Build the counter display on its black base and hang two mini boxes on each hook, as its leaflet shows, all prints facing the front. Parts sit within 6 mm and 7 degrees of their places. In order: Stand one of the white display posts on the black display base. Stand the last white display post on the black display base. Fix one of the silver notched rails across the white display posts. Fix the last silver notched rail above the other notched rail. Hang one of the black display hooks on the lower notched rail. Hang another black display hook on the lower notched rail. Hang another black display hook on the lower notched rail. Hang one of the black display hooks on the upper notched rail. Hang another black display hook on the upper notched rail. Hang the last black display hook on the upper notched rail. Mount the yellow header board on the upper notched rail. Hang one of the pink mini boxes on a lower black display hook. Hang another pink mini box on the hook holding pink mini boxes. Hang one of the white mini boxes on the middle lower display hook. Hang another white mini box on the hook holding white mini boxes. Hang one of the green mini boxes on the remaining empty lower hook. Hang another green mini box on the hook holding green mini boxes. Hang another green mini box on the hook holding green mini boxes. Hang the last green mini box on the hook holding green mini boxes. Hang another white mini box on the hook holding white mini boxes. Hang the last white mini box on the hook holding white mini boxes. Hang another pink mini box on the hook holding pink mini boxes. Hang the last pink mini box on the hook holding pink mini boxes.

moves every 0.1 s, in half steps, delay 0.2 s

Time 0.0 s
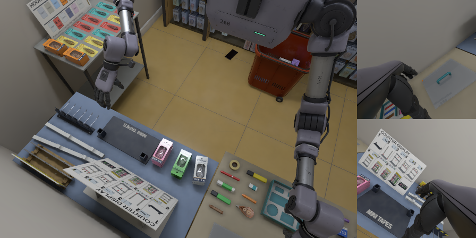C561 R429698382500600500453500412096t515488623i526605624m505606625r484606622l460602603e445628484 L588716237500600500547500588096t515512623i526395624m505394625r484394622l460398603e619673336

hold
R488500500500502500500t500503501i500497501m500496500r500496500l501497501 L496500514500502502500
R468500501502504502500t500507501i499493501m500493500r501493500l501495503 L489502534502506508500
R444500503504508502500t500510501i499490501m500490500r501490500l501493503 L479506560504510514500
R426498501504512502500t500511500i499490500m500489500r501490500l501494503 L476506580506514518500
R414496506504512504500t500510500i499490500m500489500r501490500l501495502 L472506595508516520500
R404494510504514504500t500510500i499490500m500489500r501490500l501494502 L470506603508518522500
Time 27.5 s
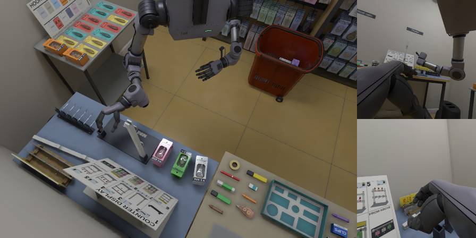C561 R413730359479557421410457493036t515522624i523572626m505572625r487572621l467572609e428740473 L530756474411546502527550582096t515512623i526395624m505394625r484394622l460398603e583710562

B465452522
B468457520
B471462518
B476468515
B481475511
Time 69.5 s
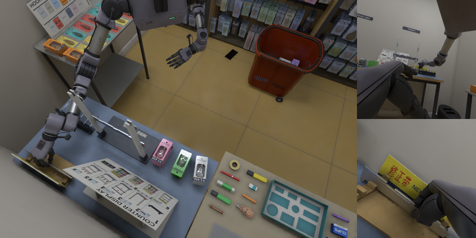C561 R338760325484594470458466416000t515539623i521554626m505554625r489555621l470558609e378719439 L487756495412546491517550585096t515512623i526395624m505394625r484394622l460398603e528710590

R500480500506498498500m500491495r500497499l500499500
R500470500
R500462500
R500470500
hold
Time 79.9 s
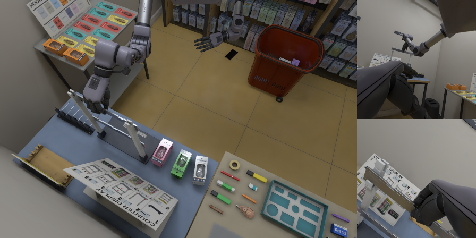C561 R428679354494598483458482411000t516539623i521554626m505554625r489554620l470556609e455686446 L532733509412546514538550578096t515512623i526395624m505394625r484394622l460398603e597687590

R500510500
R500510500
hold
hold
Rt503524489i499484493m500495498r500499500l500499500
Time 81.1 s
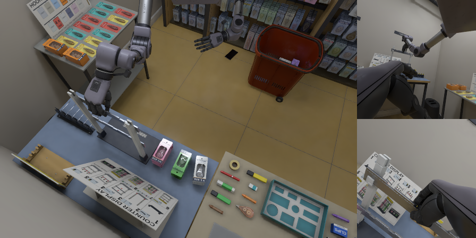C561 R428682354494598482458482411004t515537624i521556626m505555625r488555621l470556609e455688447 L532733509412546514538550578096t515512623i526395624m505394625r484394622l460398603e597687589

Rt500492500r499507501l499507500
Rt500496501i500505500
R500496500i500501500m500502500
R500480500
R502464502
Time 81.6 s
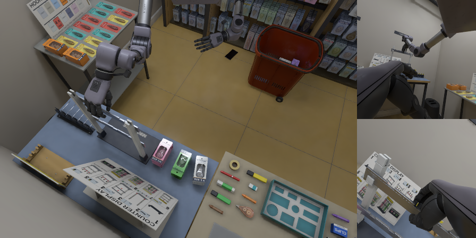C561 R428682354494598483458482411019t515530624i522564625m505562625r488563621l468564609e455688447 L532733509412546514538550578096t515512623i526395624m505394625r484394622l460398603e597687589

R502458502
R504460508
R510470518
R514478526
R515486528
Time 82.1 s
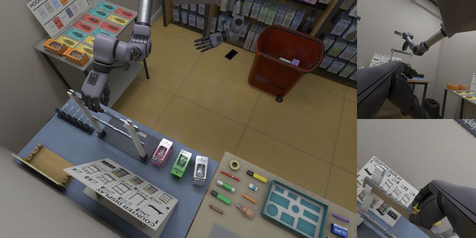C561 R429673355494598482458481411018t515530625i522563625m505563625r488563621l468564609e455684444 L532733509412546514538550578096t515512623i526395624m505394625r484394622l460398603e597687589

R508492522500500498500
R504498512
hold
hold
R500498500
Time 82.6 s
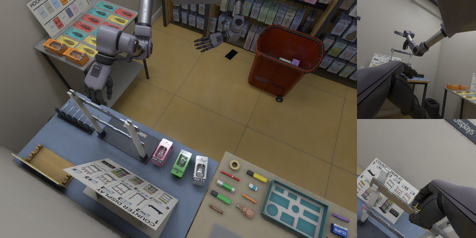C561 R431670360495598482458482411018t515530625i522563625m505563625r488563621l468564609e456686445 L532733509412546514539550578096t515512623i526395624m505394625r484394622l460398603e597687589

hold
hold
hold
R500498500
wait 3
Rt500498500i500503501
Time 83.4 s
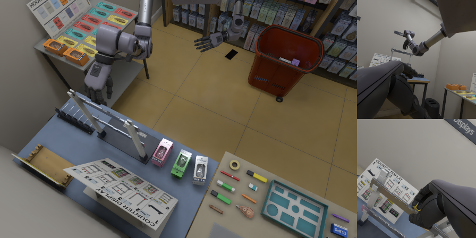C561 R431670360495598482458482411018t515530625i522563625m505563625r488563621l468564609e456685445 L532733509412546514538550578096t515512623i526395624m505394625r484394622l460398603e597687590

Rt499489502i501514503m500508502r500495497l500499500
Rt499474502i503529502m500523503r501481483l503486493
Rt500465499i503532499m500530502r501477464l505474477
Rt501469496i503527496m500530499r501482456l504475459
Rm500522497r500495468l501489461
Rr500501482l500500476
Rr500501492
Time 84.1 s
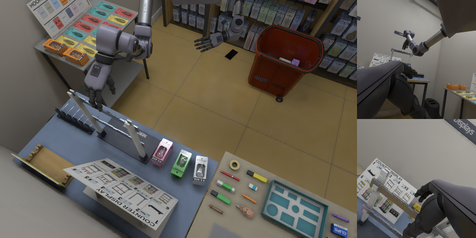C561 R432670360495598482458482411085t515496625i525599626m505594628r489539585l473538585e456685445 L532733509412546514538550578096t515512623i526395624m505394625r484394622l460398603e597687589

Rt500499500r500501496l500500497
hold
Rl500500499
hold
hold
hold
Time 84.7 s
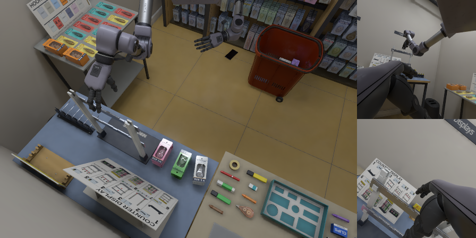C561 R432670360495598482458482411096t515488623i526605624m505606625r489540566l473538559e456685445 L532733509412546514538550578096t515512623i526395624m505394625r484394622l460398603e597687589

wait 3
R494506518500500498500t500507501i499494501m500498500
R487514540t500510501i499490501m500494500
R477528560502500496500t500512501i499489501m500491500
R471542571502500492500t500511500i499490500m500490500
R465556569504500492500t500511500i499490500m500489500
R459568563506500492500t500511500i499489500m500489500
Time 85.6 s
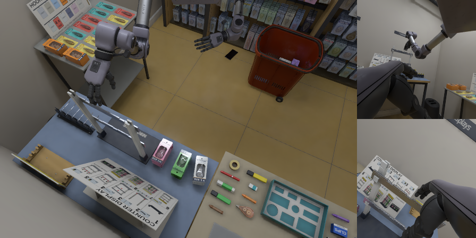C561 R428674370497598482458483411082t515499624i525594625m505599625r489540566l473538559e451691450 L532733509412546514539550578096t515512623i526395624m505394625r484394622l460398603e597687589

R453576551506500492500t500511500i499489500m500489500
R447580543506500492500t500511500i499489500m500489500
R441580533506500492500t500511500i499489500m500489500
R436576523506502492500t500510500i499489500m500489500
R428574515504502492500t500509500i499490500m500489500
